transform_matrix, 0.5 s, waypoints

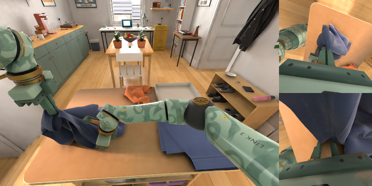R 440 159 19, 1 33 -94, 100 -3 -1, 26. L 449 282 245, 1 0 -100, 100 9 1, 3. Base. Head -3 38. Camera 177 -3 526, 78 -3 -62, -4 -100 0
right matrix: 0.031 0.999 0.006 0.440 0.942 -0.031 0.335 0.159 0.335 -0.005 -0.942 0.019; gripper: 0.026
left matrix: -0.085 0.996 0.006 0.449 0.996 0.085 0.000 0.282 0.000 0.006 -1.000 0.245; gripper: 0.003
base: 0.000 0.000 0.000
head: -0.044 0.672

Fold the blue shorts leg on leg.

right matrix: 0.032 0.999 0.005 0.439 0.942 -0.032 0.335 0.159 0.335 -0.006 -0.942 0.019; gripper: 0.018
left matrix: -0.085 0.996 0.006 0.449 0.996 0.085 0.001 0.282 0.000 0.006 -1.000 0.246; gripper: 0.000
